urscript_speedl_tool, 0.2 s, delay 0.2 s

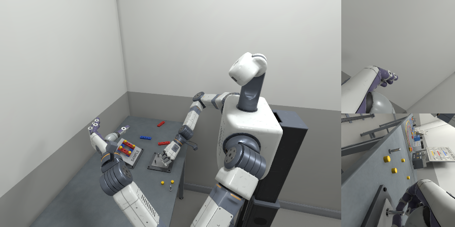R -39 756 780, -62 79 2, -22 -14 -97, 0, tips 18 35 106, 19 54 108, 7 43 69, -10 41 61, -22 40 55. L -217 358 568, 19 -13 97, 98 14 -17, 96, tips 15 12 123, 21 -106 124, 4 -106 125, -13 -107 122, -28 -104 102. Camera 784, 0 48 88, 100 0 0

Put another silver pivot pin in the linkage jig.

speedl(in_tool([0.003, -0.001, 0.003, 0.00, 0.00, 0.00]), a=5) # right
rq_move(255) # right
set_thumb([-0.003, -0.013, 0.003]) # right
set_index([0.000, 0.010, 0.003]) # right
set_middle([0.000, 0.000, 0.000]) # right
set_ring([0.000, 0.000, 0.000]) # right
set_little([0.000, 0.000, 0.000]) # right
speedl(in_tool([0.000, 0.000, 0.000, 0.00, 0.00, 0.00]), a=5) # left
rq_move(0) # left
set_thumb([0.000, 0.000, 0.000]) # left
set_index([0.000, 0.000, 0.000]) # left
set_middle([0.000, 0.000, 0.000]) # left
set_ring([0.000, 0.000, 0.000]) # left
set_little([0.000, 0.000, 0.000]) # left
